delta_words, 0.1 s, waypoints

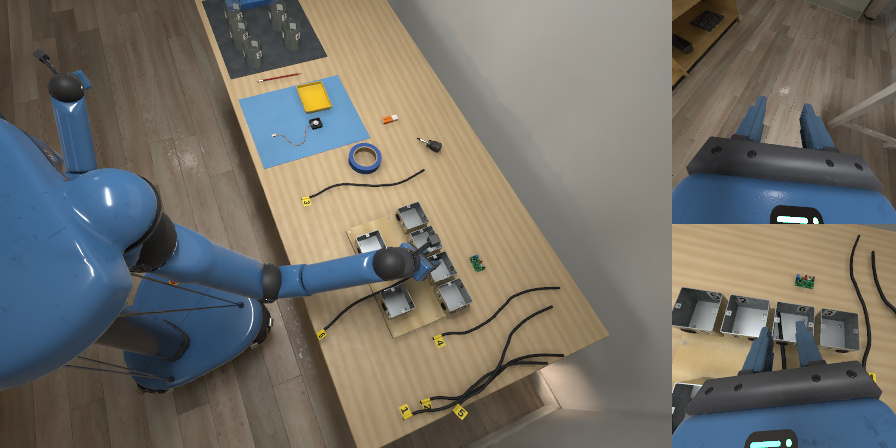R 317 937 324, 66 69 29, 58 -21 -79, 34. L -760 886 865, -45 57 68, 83 0 55, 48. Base. Camera 1048, 6 91 41, 100 -6 0

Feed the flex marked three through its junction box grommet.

R up 10 away 10 tipnear 7 ccw 7 tipright 3 open 3 L right 0 cw 1
